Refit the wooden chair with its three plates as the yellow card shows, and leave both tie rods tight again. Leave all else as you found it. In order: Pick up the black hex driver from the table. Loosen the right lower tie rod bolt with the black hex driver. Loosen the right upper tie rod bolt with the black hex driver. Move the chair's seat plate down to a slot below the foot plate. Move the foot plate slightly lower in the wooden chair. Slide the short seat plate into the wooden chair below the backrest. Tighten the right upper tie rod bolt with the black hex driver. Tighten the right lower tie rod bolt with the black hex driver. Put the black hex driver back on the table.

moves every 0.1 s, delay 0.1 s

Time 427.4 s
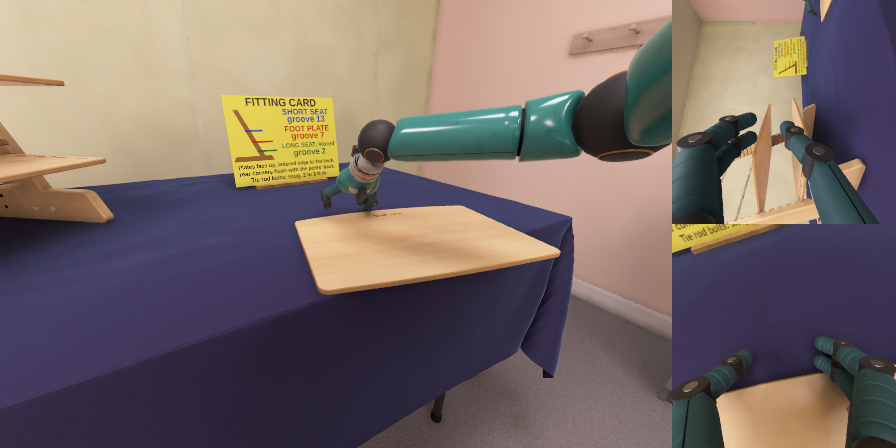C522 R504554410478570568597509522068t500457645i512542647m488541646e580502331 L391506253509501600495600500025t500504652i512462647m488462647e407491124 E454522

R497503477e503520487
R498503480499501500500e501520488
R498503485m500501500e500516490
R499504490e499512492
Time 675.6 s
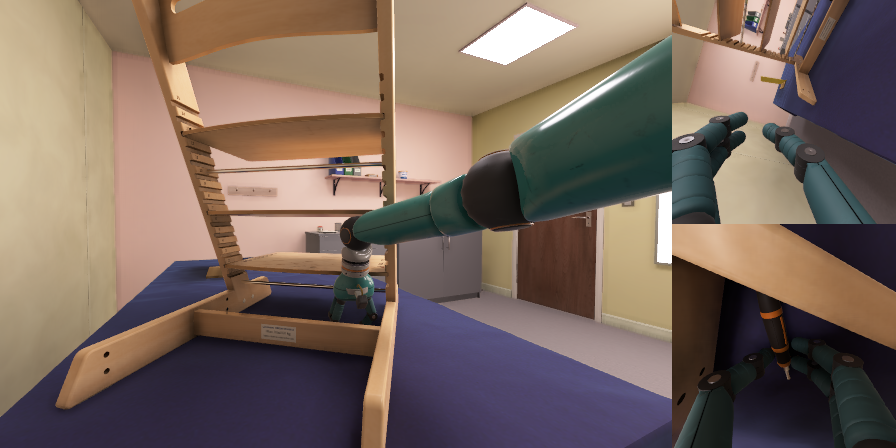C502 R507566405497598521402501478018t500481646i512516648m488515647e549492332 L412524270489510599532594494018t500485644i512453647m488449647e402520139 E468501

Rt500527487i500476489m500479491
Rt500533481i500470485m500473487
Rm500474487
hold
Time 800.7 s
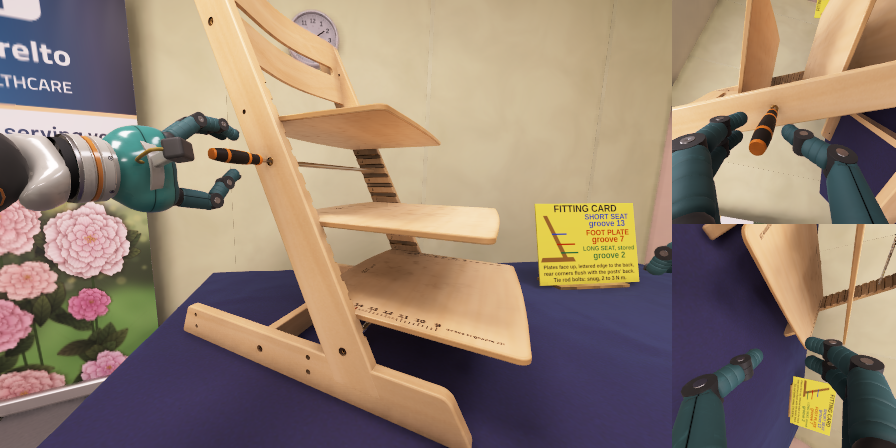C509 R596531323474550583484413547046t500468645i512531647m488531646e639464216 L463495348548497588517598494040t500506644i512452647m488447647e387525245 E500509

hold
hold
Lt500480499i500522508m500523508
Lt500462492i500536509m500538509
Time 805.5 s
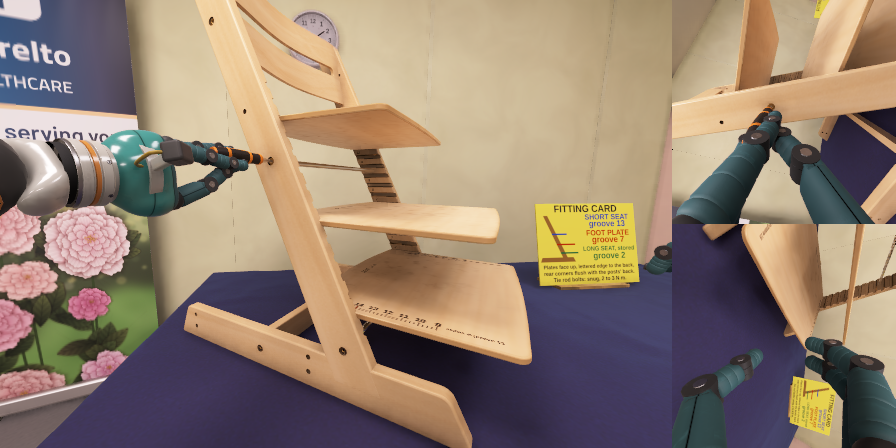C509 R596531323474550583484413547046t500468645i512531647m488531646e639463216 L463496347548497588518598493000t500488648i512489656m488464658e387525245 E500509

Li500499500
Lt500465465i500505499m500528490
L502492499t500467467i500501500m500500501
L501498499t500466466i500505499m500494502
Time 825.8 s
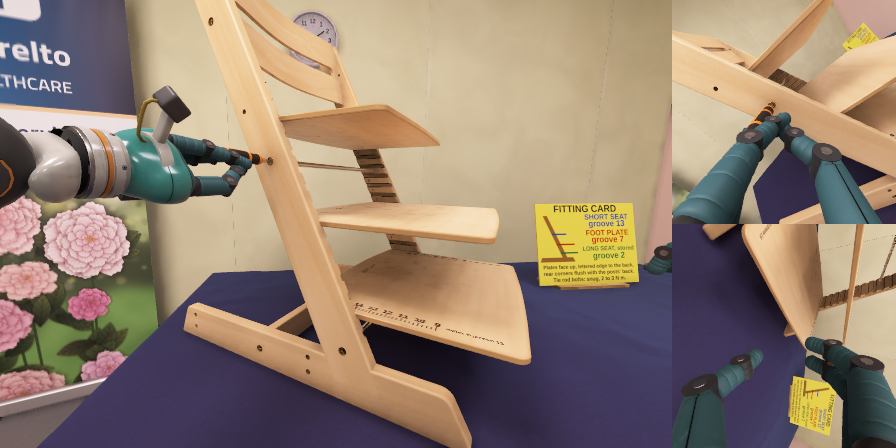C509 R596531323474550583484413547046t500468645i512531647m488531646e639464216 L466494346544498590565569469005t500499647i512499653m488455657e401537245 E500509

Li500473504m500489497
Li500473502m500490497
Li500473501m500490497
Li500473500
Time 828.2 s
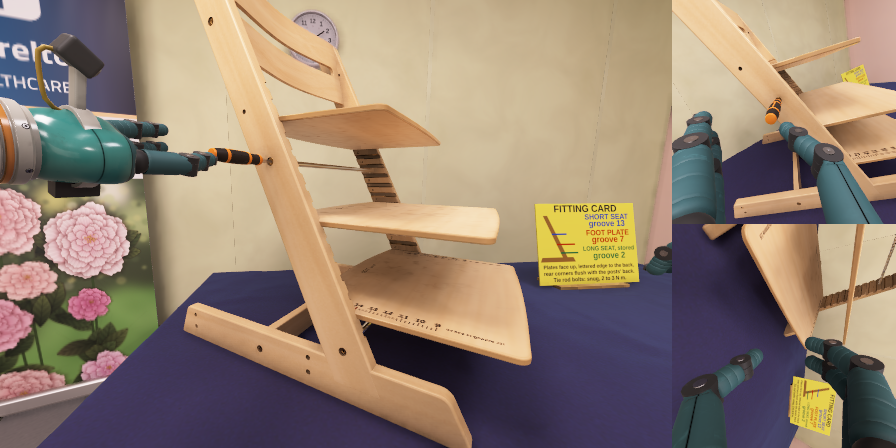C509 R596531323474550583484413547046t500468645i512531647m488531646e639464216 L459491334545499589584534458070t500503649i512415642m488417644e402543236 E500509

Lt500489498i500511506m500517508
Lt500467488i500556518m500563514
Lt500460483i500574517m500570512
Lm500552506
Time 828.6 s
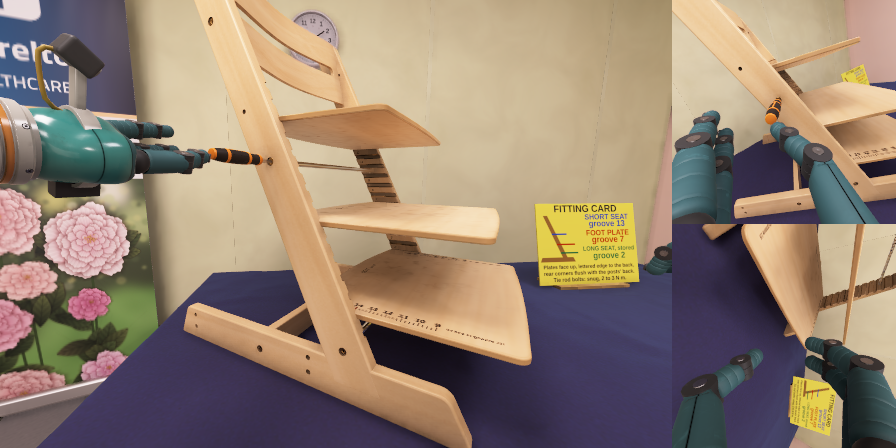C509 R596531323474550583484413547046t500468645i512531647m488531646e639464216 L459491334545499589584534458027t500486645i512436652m488448656e402543236 E500509

Li500535501m500526498
Lt500485489i500515499m500515498
Lt500487491i500511499m500514498
Li500511499m500515497
Lt500488491m500515497
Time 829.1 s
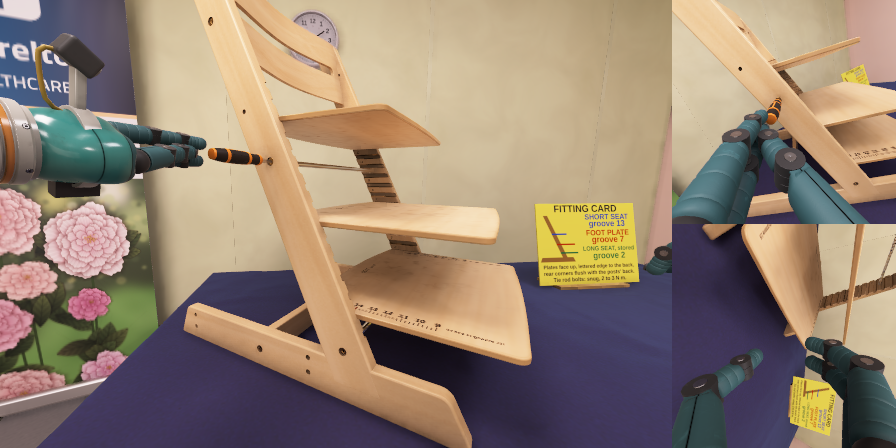C509 R596531323474550583484413547046t500468645i512531647m488531646e639464216 L459491334545499589584535458000t500476642i512473657m488472658e402543236 E500509

Lt500503502i500515499m500490498
Lt500507503m500489498
Lt500513507i500516498m500489498
Lt500514506i500514498m500489497
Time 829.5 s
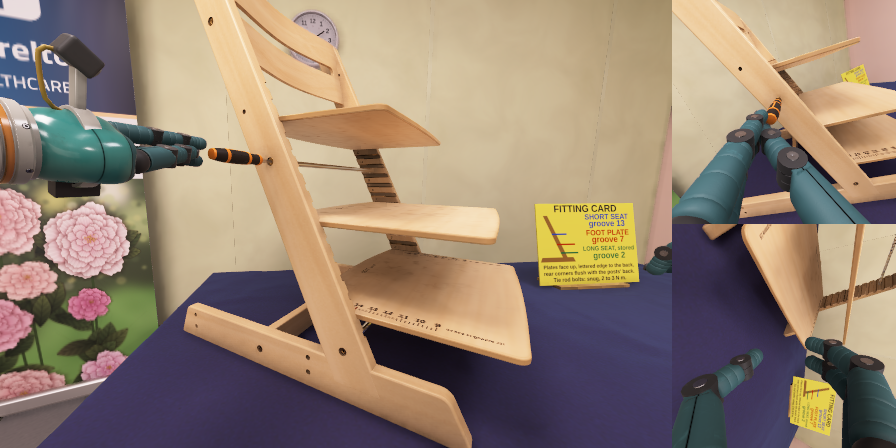C509 R596531323474550583484413547046t500468645i512531647m488531646e639464216 L459491334545499589584535458000t500480644i512475658m488470656e402543236 E500509

Lt500515505m500490497
Lt500515505m500490497
Lt500516504m500490496
Lt500516503m500490496
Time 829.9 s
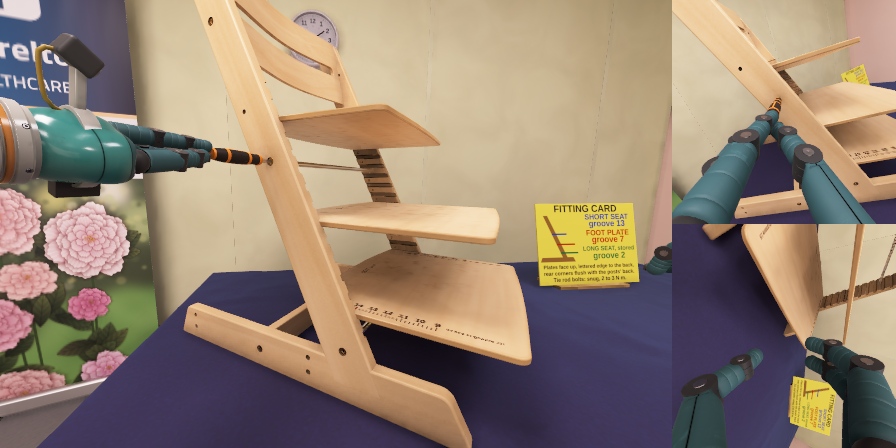C509 R596531323474550583484413547046t500468645i512531647m488531646e639464216 L459491334545499589584535458005t500494650i512487656m488458653e402543236 E500509

Lt500516503m500491496
Lt500516502m500497496
Lt500516501m500501497
Lt500516500m500503498
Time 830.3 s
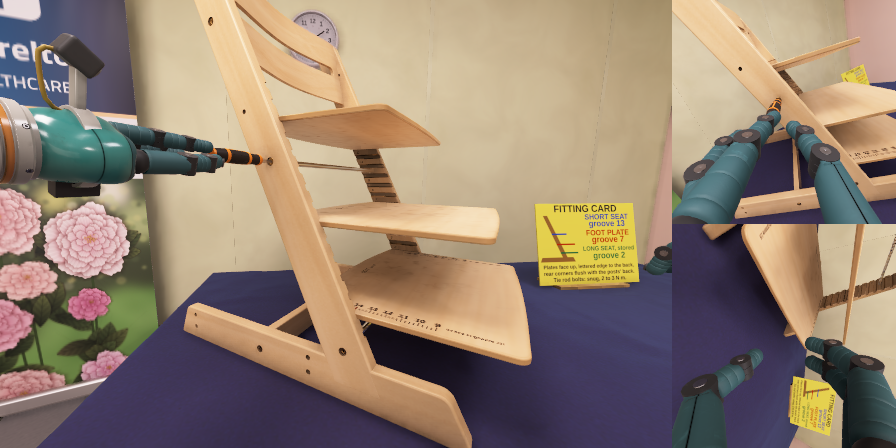C509 R596531323474550583484413547046t500468645i512531647m488531646e639464216 L459491334545499589584535458028t500513654i512488656m488449649e402543236 E500509

Lt500516499
Lt500514497
L502500500500498499500t500512496
L504500501501496499500t500511495
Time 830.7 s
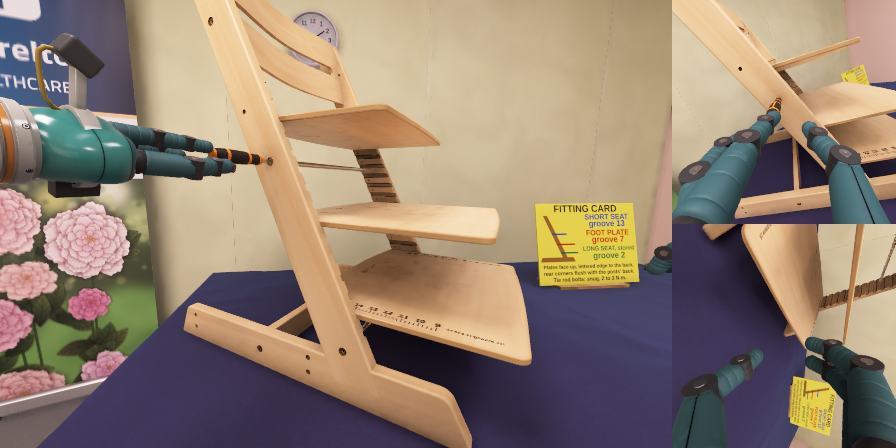C509 R596531323474550583484413547046t500468645i512531647m488531646e639464216 L459491334545499589584535458044t500532653i512488656m488452647e402543236 E500509

L507500502502494499500t500503495
L509500504502492499500t500496495
L511500508502491499500
L512500512502493499500
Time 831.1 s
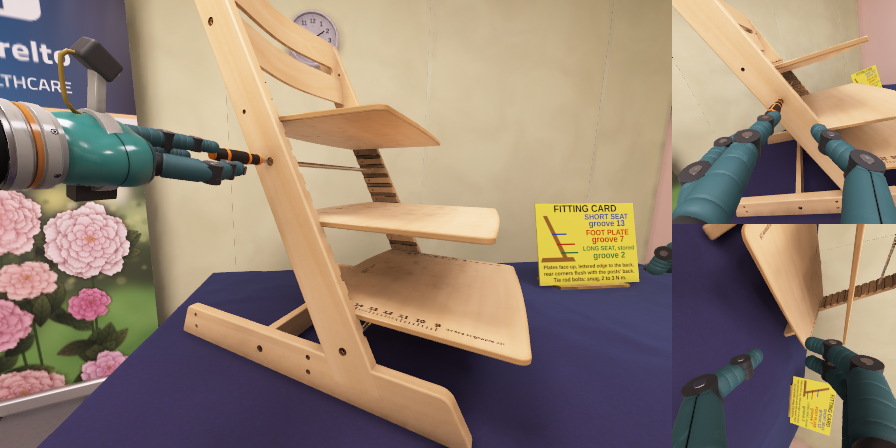C509 R596531323474550583484413547046t500468645i512531647m488531646e639464216 L461491335537496593588534466051t500538648i512488656m488452647e411547237 E500509

L512501516501496499500
L510501518
L507501515
L504500511e501496508
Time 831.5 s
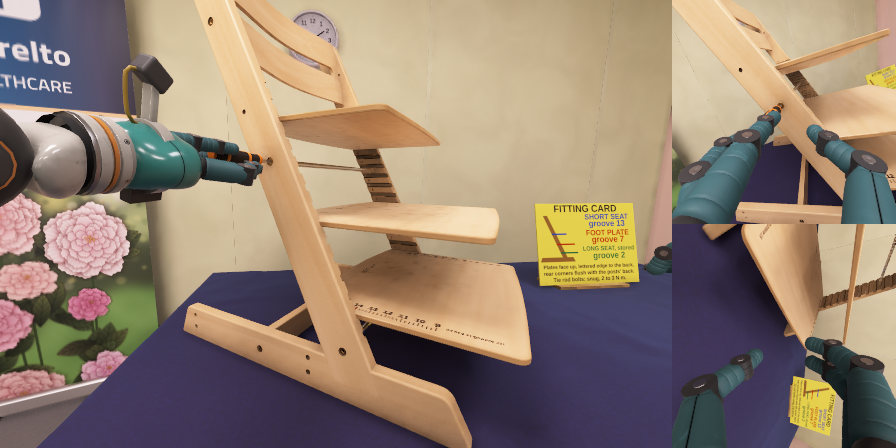C509 R596531323474550583484413547046t500468645i512531647m488531646e639464216 L466491342530494595591533473047t500534646i512488656m488452647e422549241 E500509

L501500507e497496505
L498501505
L497501503
L497502503
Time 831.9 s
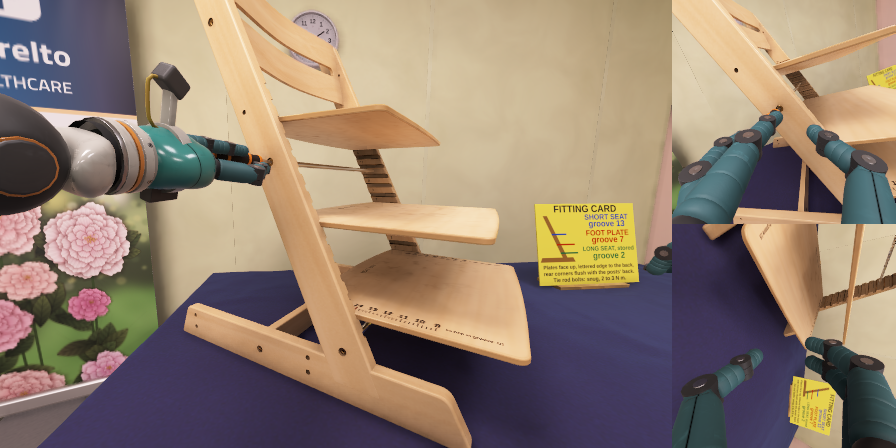C509 R596531323474550583484413547046t500468645i512531647m488531646e639464216 L467491345531493595590533473045t500534646i512491655m488452647e422547243 E500509

L497502502
hold
hold
Lm500518500
Lm500516502
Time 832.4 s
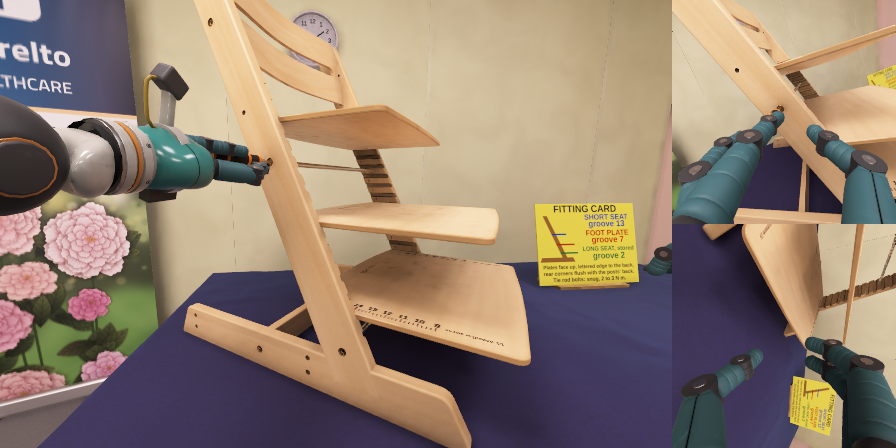C509 R596532323474550583484413547046t500468645i512531647m488531646e639464216 L467491345531493595590533473044t500534646i512492655m488452647e422547243 E500509

Lm500522498
L498502502m500523496
Lm500524495
Lm500523495
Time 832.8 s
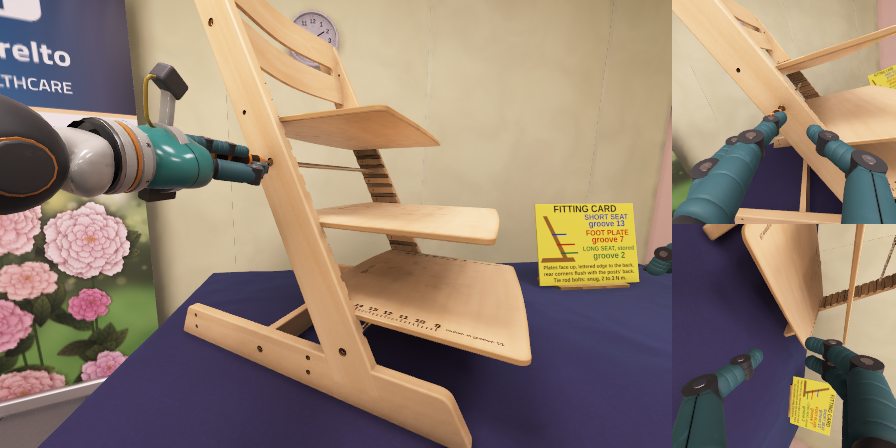C509 R596531323474550583484413547046t500468645i512531647m488531646e639464216 L466491346530493595590533474036t500534646i512496654m488466647e422547243 E500509

Lm500523494
Lm500523494
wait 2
L501504501501501504500
L500505502503501508500
L500505502504501509500
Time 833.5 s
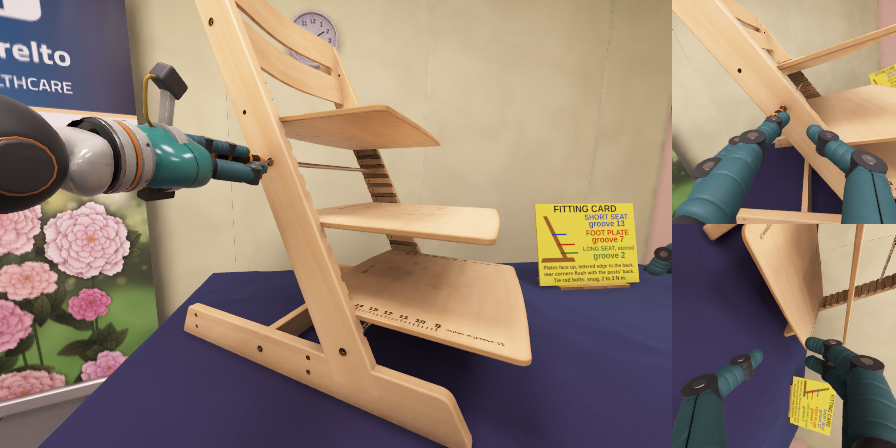C509 R596531323474550583484413547046t500468645i512531647m488531646e639464216 L466491346530493595590536474033t500534646i512499653m488468647e421547244 E500509

L500505502504501508500
L501505502503501505500
hold
hold
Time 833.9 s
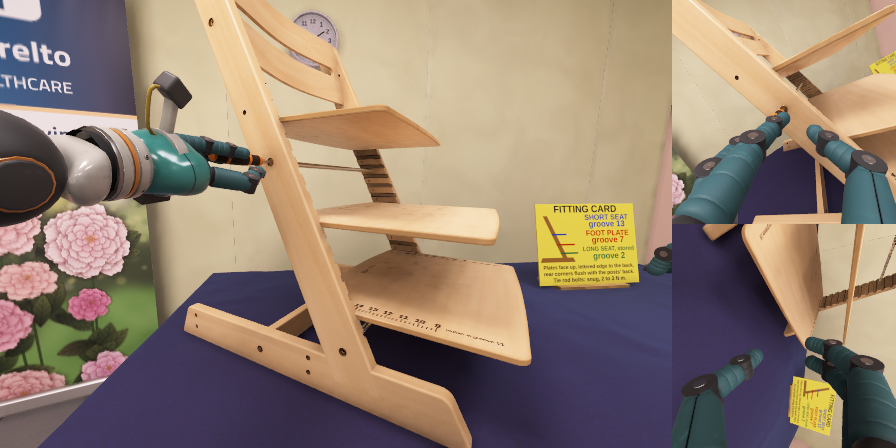C509 R596531323474550583484413547046t500468645i512531647m488531646e639464216 L466491346531490594585547477033t500534646i512499653m488469647e417546243 E500509

L501504503501500504500
L500505503503501508500
L500505503505501510500
L500505503504501509500
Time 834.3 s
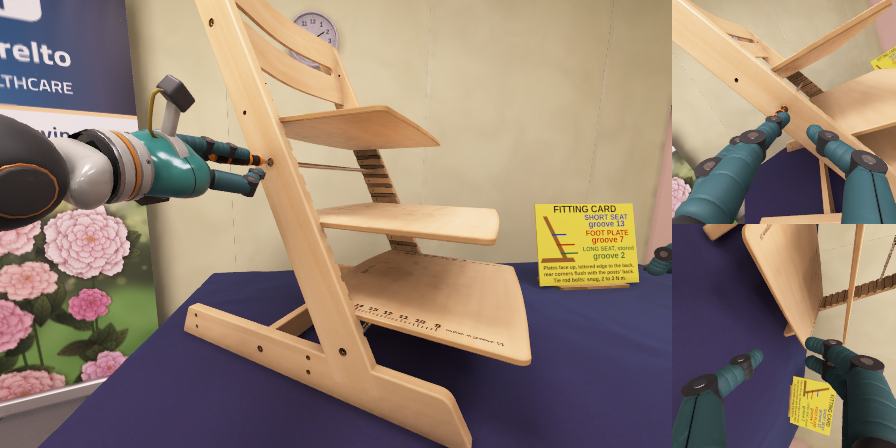C509 R596531323474550583484413547046t500468645i512531647m488531646e639464216 L465492346532489594582553478033t500534646i512499653m488470647e415546243 E500509

L500505503502501505500
hold
hold
L500504503502501505500
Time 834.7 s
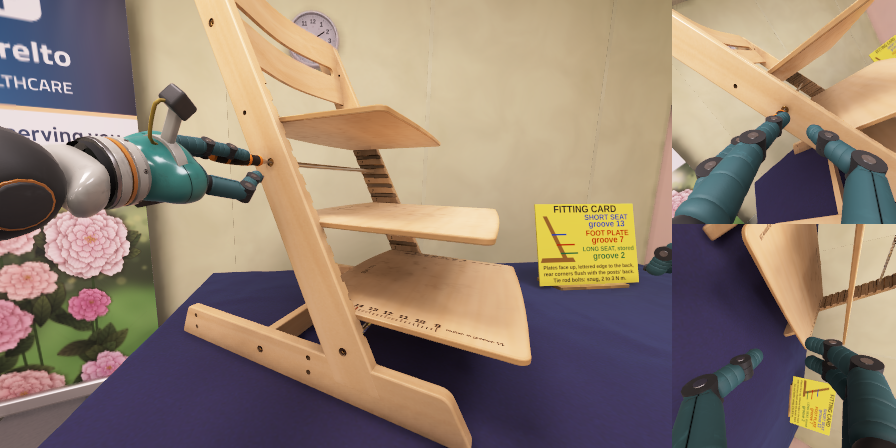C509 R596531323474550583484413547046t500468645i512531647m488531646e639464216 L465492347533487594578560481032t500534646i512499653m488471647e413545243 E500509

L500505504504501508500
L499505504504501509500
L500505503504501509500
L500504503502501506500
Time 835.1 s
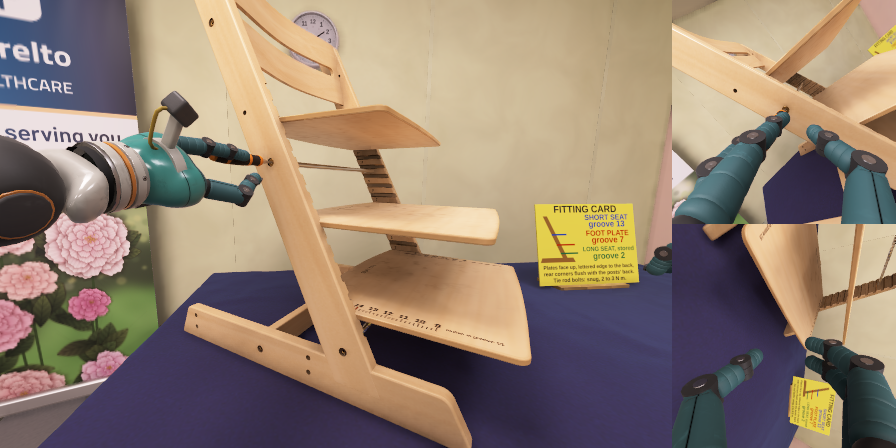C509 R596531323474550583484413547046t500468645i512531647m488531646e639464216 L465492347534485593572567484031t500534646i512499653m488472647e409544242 E500509

hold
L501504503
hold
hold
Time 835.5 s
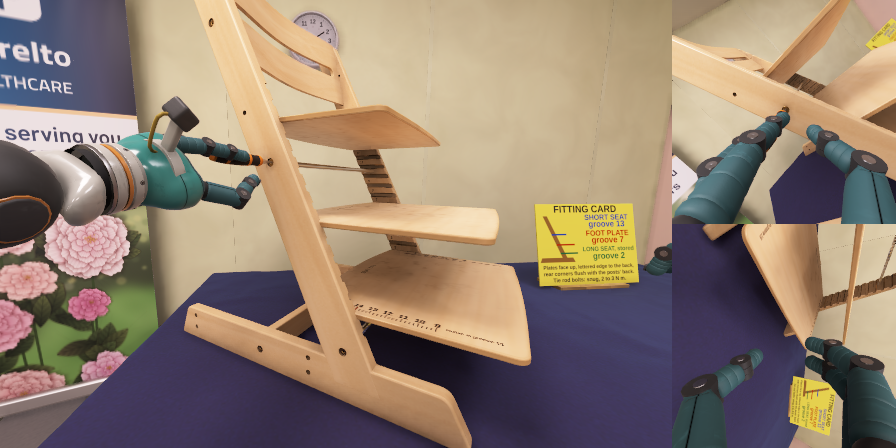C509 R596531323474550583484413547046t500468645i512531647m488531646e639464216 L465492347535485593569571486031t500534646i512499653m488473647e408543242 E500509

L501503503497500496500
L501502503494500491500
L501502503492500488500
L501502503493501489500
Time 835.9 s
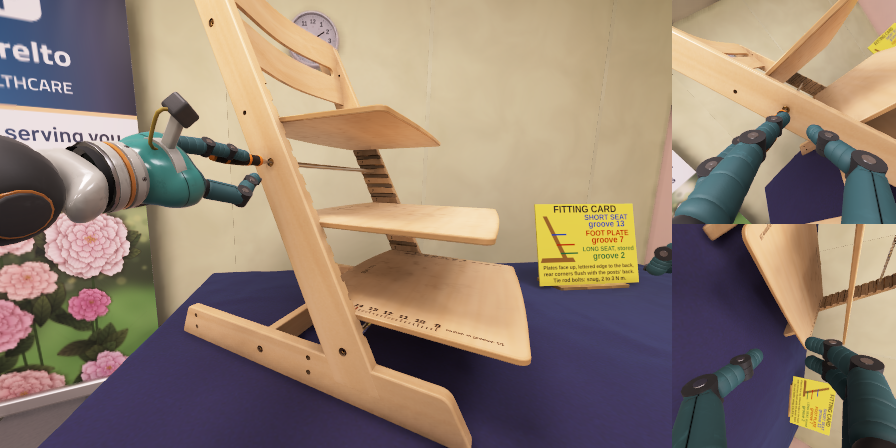C509 R596531323474550583484413547046t500468645i512531647m488531646e639464216 L465492347533486593574566483031t500534646i512499653m488473647e410544243 E500509

L501503503495501493500
Li500488503
hold
Li500487503
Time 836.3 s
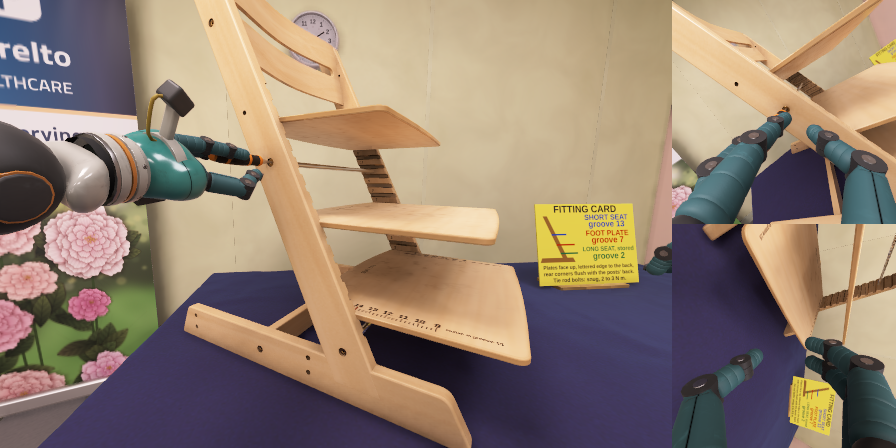C509 R596531323474550583484413547046t500468645i512531647m488531646e639464216 L465491347532488594580557480030t500534646i512501653m488472647e414545243 E500509

L501504503498500499500
L501503503496500494500
L501502503494501490500i500485504e508502502
L501502503492501488500
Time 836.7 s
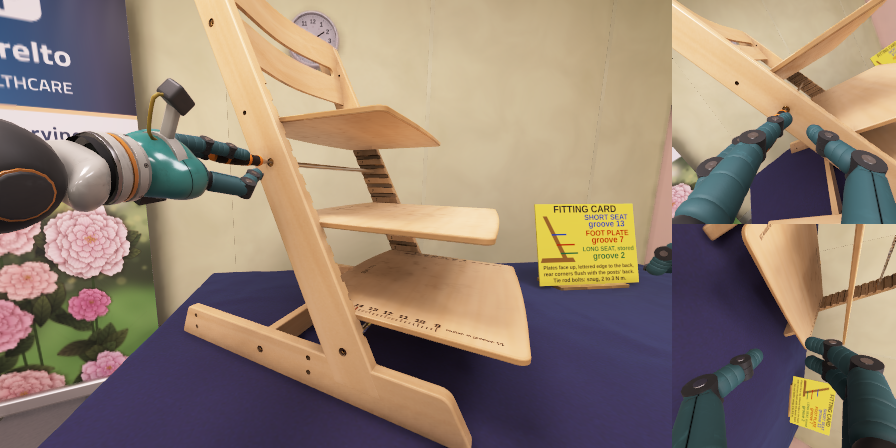C509 R596531323474550583484413547046t500468645i512531647m488531646e639464216 L465491347532489594582554479030t500534646i512501652m488472647e415546243 E500509

L501502502492500488500
L501503502494500492500
hold
hold
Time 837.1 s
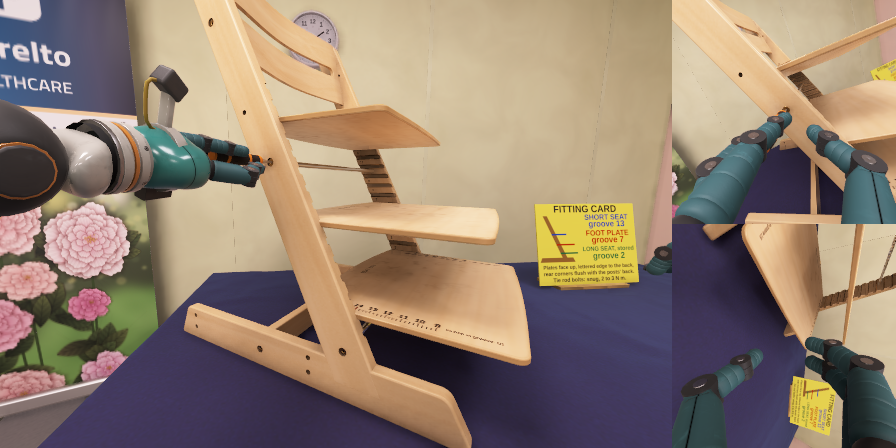C509 R596531323474550583484413547046t500468645i512531647m488531646e639464216 L465490347530492595589539475030t500534646i512501653m488472647e420547244 E500509

L501504503495501493500
L501503503493500488500
L501503503494500491500
hold
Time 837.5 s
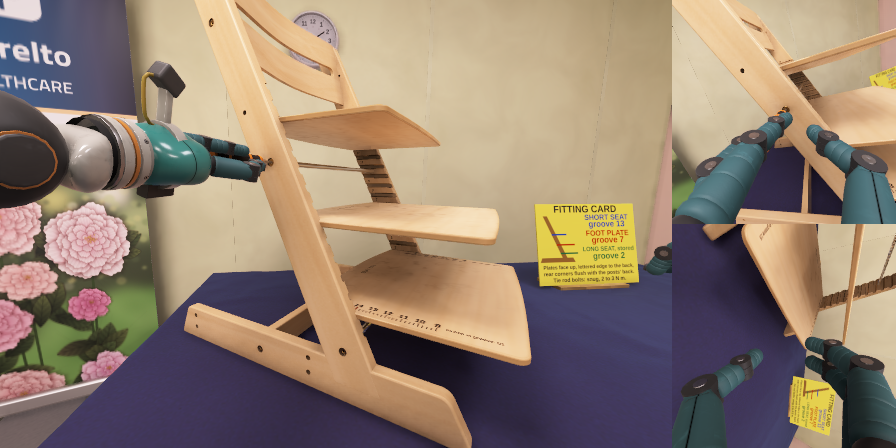C509 R596531323474550583484413547046t500468645i512531647m488531646e639464216 L465490347530493595592530474030t500534646i512502652m488472647e423547245 E500509

hold
L501503503495501494500e503499502
L501503503493501489500
L501503503495500491500
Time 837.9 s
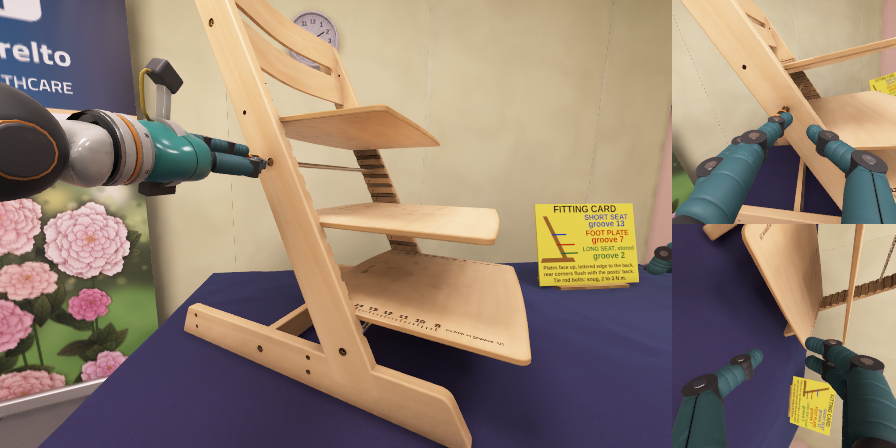C509 R596531323474550583484413547046t500468645i512531647m488531646e639464216 L465490347529496595593524472030t500534646i512502652m488472647e425547245 E500509

L501504503497500496500
hold
hold
L501503503495501494500
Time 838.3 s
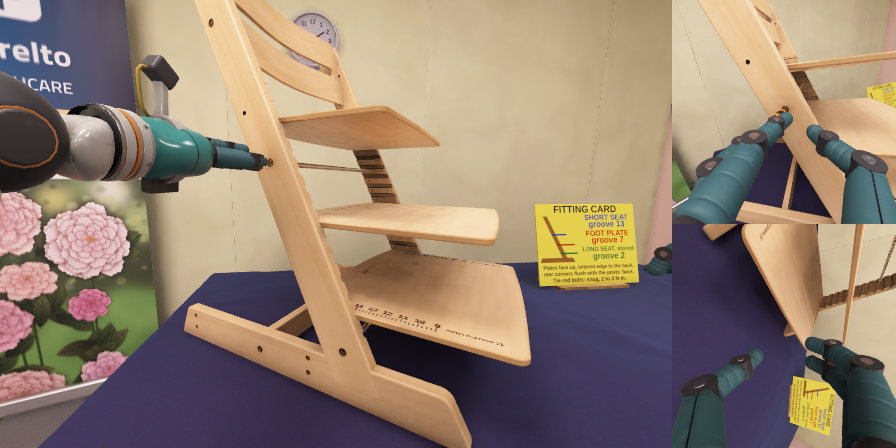C509 R596531323474550583484413547046t500468645i512531647m488531646e639464216 L465490347529497596595516472030t500534646i512502652m488472647e427548245 E500509

L501502503493500489500
L501503503494500491500
hold
hold
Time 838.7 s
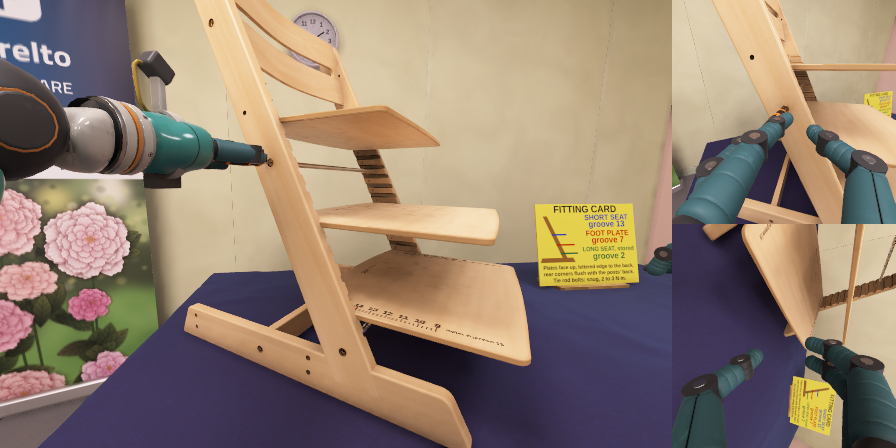C509 R596531323474550583484413547046t500468645i512531647m488531646e639464216 L465489347528500596596505472030t500534646i512502652m488472647e431548246 E500509

L501503503496501493500
L502502503493501488500
L502502503494500491500
L501503503
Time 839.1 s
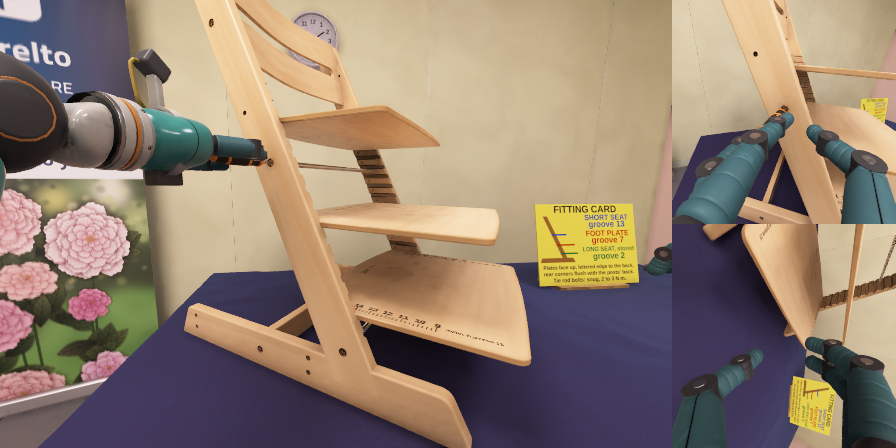C509 R596531323474550583484413547046t500468645i512531647m488531646e639464216 L465489347529501596596495471029t500534646i512503652m488472647e434547247 E500509

hold
hold
L503503502496501494500e502499503
L504503502494501490500
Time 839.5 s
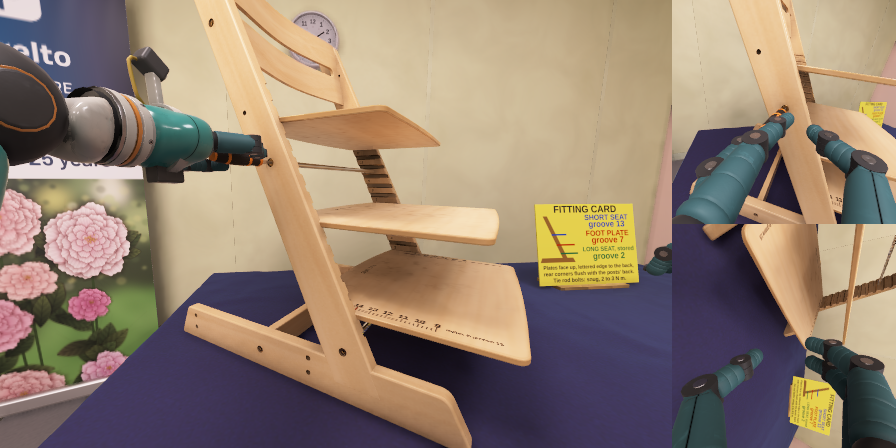C509 R596531323474550583484413547046t500468645i512531647m488531646e639464216 L465489347528502596596492472029t500534646i512503652m488472647e435547247 E500509

L504503502495501492500
hold
hold
L504503502496501494500
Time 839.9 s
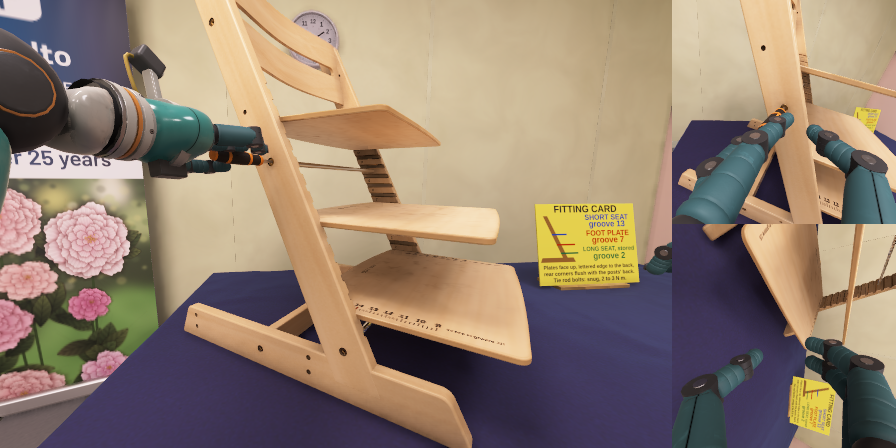C509 R596531323474550583484413547046t500468645i512531647m488531646e639464216 L466489347528504596595482473029t500534646i512503652m488471647e437547248 E500509

L504501502494501490500
L504502502495501493500
Li500485504
L503503503
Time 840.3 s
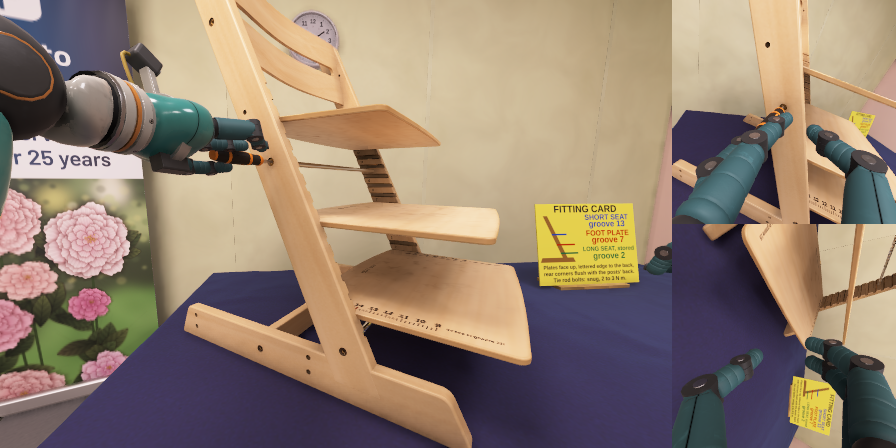C509 R596531323474550583484413547046t500468645i512531647m488531646e639464216 L466488346529507595593473474030t500534646i512502652m488472647e440546249 E500509

L503503503499501499500
L503503503500501500500
L503505502504501507500
L503506502507501512500
L503505502505501509500
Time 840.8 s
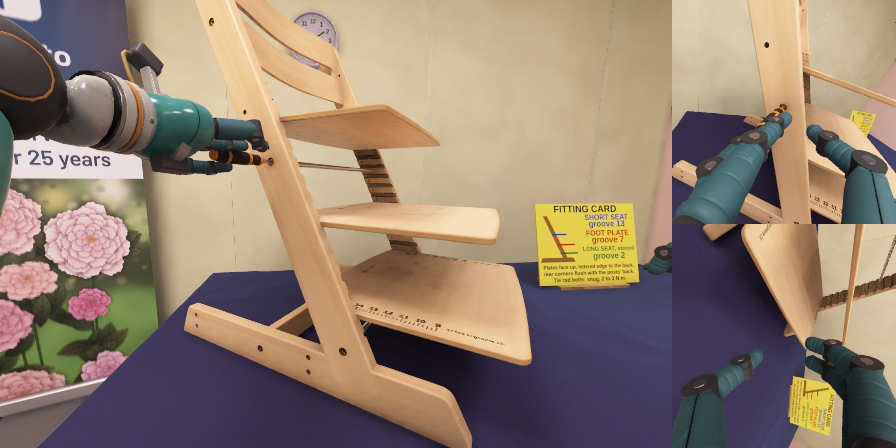C509 R596531323474550583484413547046t500468645i512531647m488531646e639464216 L466488346529506596594477473031t500534646i512501653m488472647e439546249 E500509

hold
L502502502500501501500
hold
L502503502501501501500
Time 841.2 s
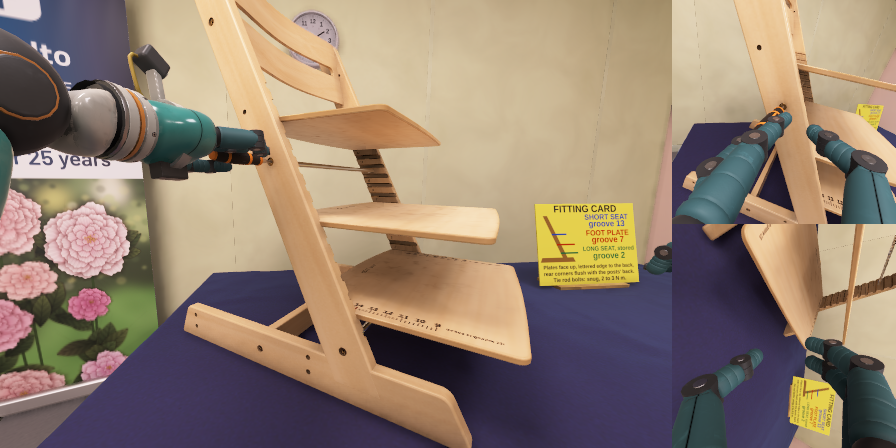C509 R596531323474550583484413547046t500468645i512531647m488531646e639463216 L466489346528504596595487473030t500534646i512501653m488472647e437547248 E500509

L502505502504501507500
L502507502507502513500
L501506502506502510500
L501504503502501504500
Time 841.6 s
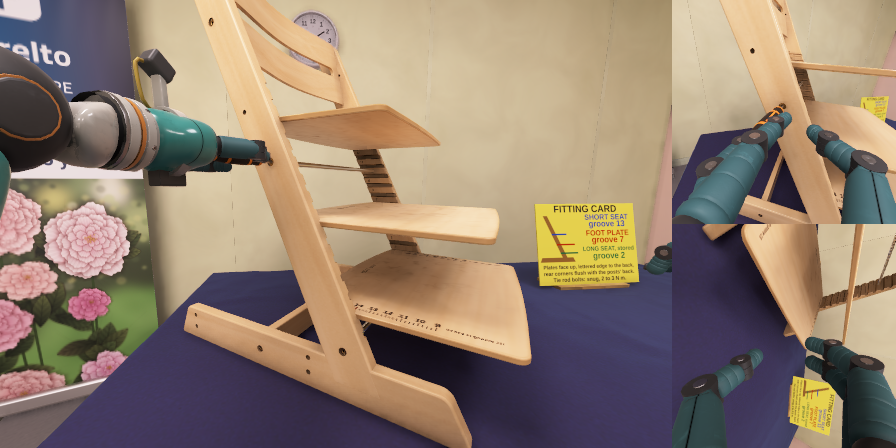C509 R596531323474550583484413547046t500468645i512531647m488531646e639464216 L467490346529501596596500471030t500534646i512501653m488473646e434548247 E500509

hold
hold
L501505503504501507500
L501506503508501514500
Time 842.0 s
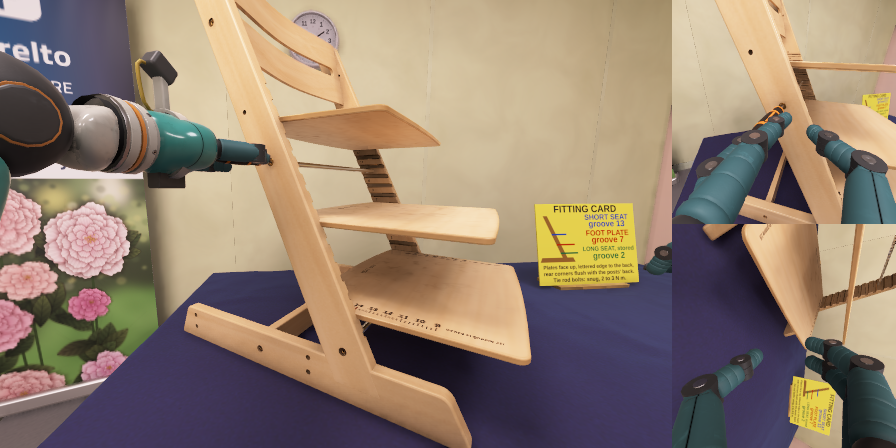C509 R596531323474550583484413547046t500468645i512531647m488531646e639464216 L466490346528501596596503472030t500534646i512501653m488473646e432548246 E500509

L500505503506501511500
hold
hold
L500504503505501508500m500516496
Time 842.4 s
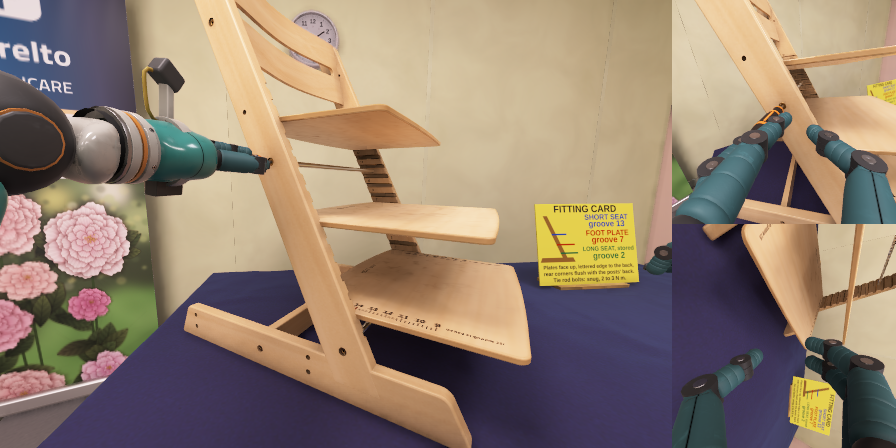C509 R596531323474550583484413547046t500468645i512531647m488531646e639464216 L466491346528498596595517472029t500534646i512501653m488474646e428548245 E500509

L500505504508502514500
L500504504506502511500m500515496
Lm500510497
L500502503501500501500
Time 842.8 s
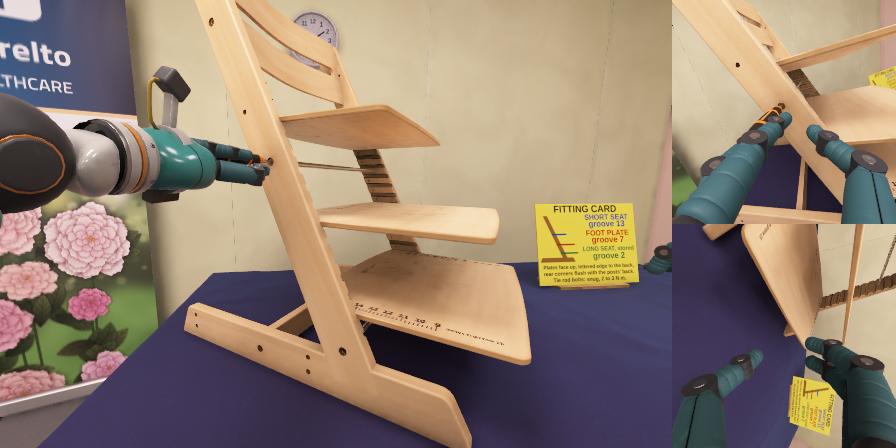C509 R596531323474550583484413547046t500468645i512531647m488531646e639463216 L466492347530495595591531473027t500534646i512501653m488479645e424548244 E500509

hold
hold
Lt500491500m500490500
Lt500481500m500480502
Lt500481500m500476503
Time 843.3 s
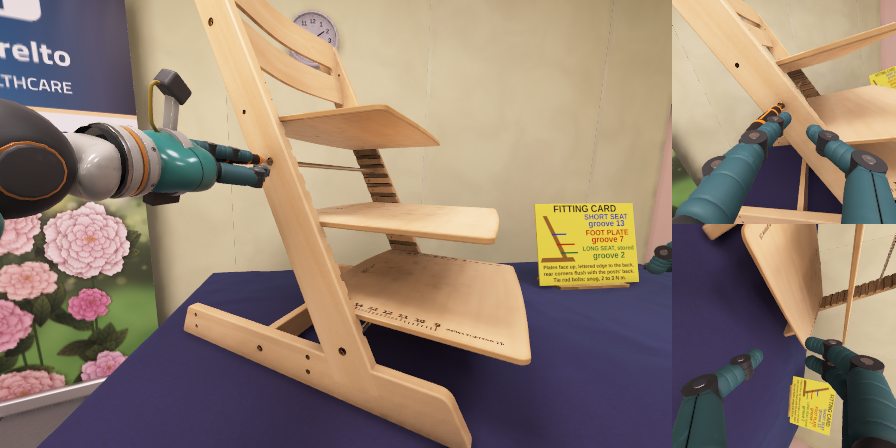C509 R596531323474550583484413547046t500468645i512531647m488531646e639463216 L467492347530494595591532474026t500533646i512500653m488480645e424548243 E500509

Lt500486500m500476502
Lm500475500
Lm500482497
Lm500493498
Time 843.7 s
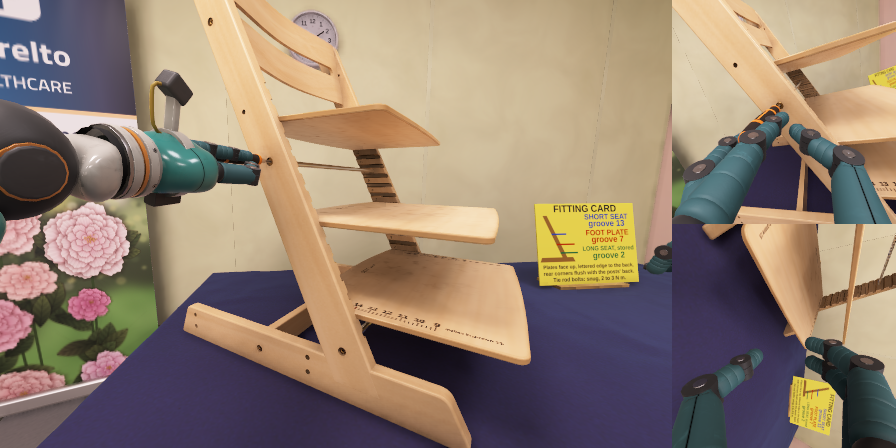C509 R596531323474550583484413547046t500468645i512531647m488531646e639463216 L467492347530494595591532473021t500514646i512498654m488454647e424548243 E500509

Lm500501498
Lm500504499
Lm500503500
hold
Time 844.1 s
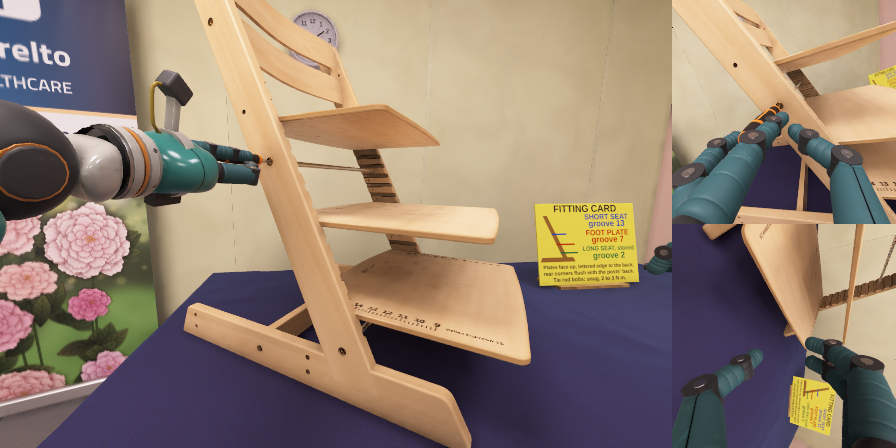C509 R596531323474550583484413547046t500468645i512531647m488531646e639463216 L467492347530494595591532473023t500513646i512498654m488447645e424548243 E500509

hold
L497495501495504493500e490493507
L496491499489508486500e487490511
L495489500487510482500
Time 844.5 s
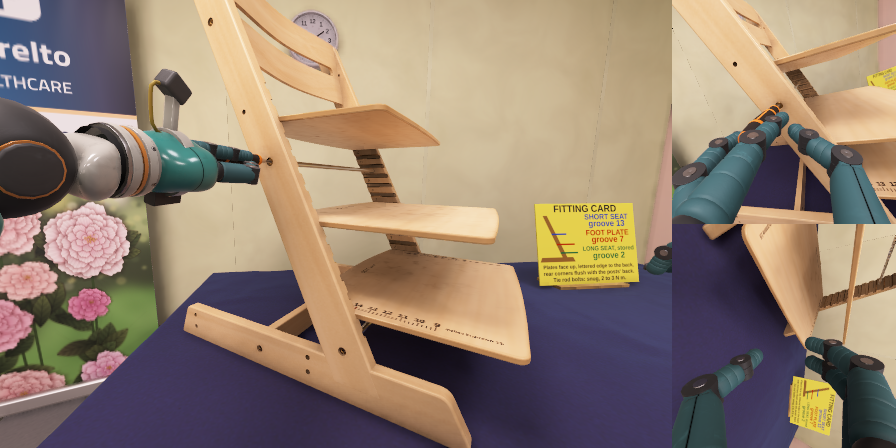C509 R596531323474550583484413547046t500468645i512531647m488531646e639464216 L467492346532496595592527470023t500513646i512498654m488449645e422547244 E500509

L496493502488511482500
L496497502493507488500
L497500501497503496500
hold
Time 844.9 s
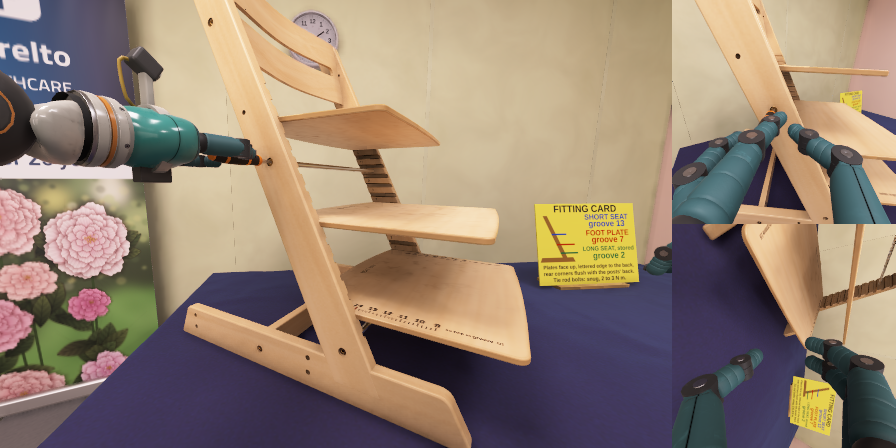C509 R596531323474550583484413547046t500468645i512531647m488531646e639464216 L467488346544501590590501456024t500513646i512495654m488449645e419544248 E500509

hold
Lt500489500i500496501m500511506
Lt500469497i500495501m500534511
Lt500452487m500538510
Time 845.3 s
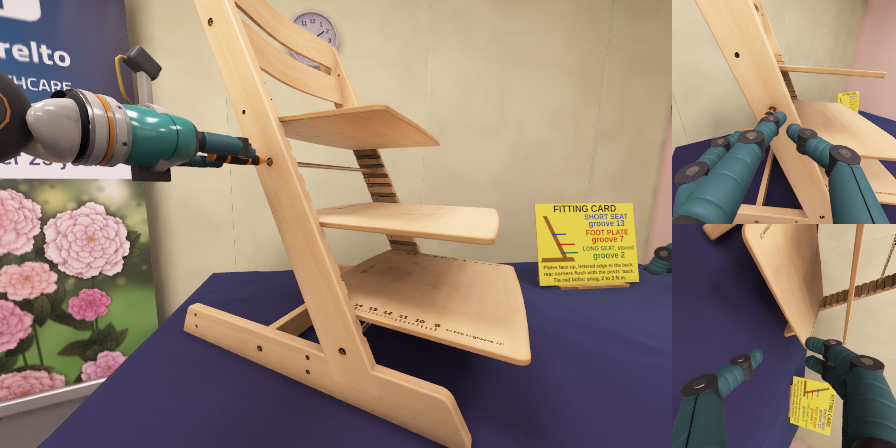C509 R596531323474550583484413547046t500468645i512531647m488531646e639464216 L467488346545501589589501455018t500508646i512495655m488452648e419544248 E500509

Lt500458484i500494501m500531505
Lt500466482i500497500m500525500
Lt500468479m500529498
Lt500468478i500501500m500532498
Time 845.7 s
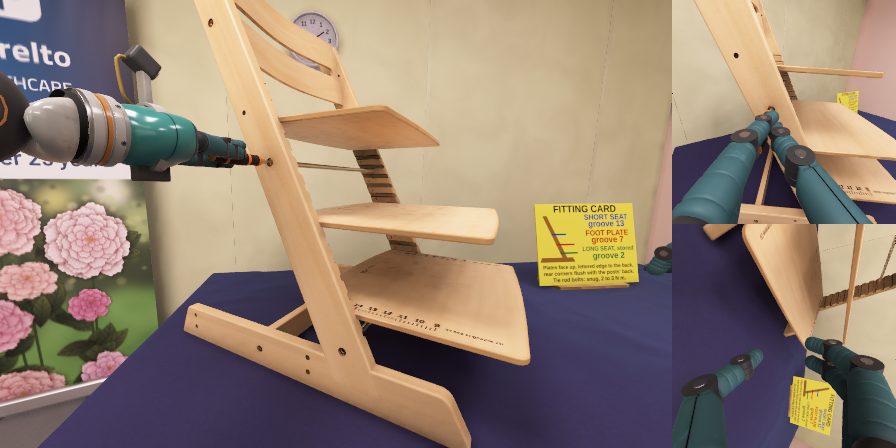C509 R596531323474550583484413547046t500468645i512531647m488531646e639464217 L467488345545501589589501455000t500489648i512486656m488459657e419544248 E500509

L496502504t500466476i500500501m500537497
Lt500464473m500540496
L496502505500499501500t500461469i500505499m500544495
L496505505503499507500t500459467i500509499m500547494
